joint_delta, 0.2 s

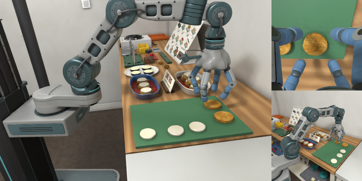R joints 6 0 35 67 -1 78 -61, 689 -60 70, -1 0 -100, 56 83 0, 72, tips 0 -46 158, 45 0 158, 0 45 158, -45 0 158. Torso joints 504. Base. Camera 497 -712 390, -10 90 -42, 99 7 -8

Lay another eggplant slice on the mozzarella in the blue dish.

R500500530479502485498500t500500500i500500500m500500500r500500500 B500500500
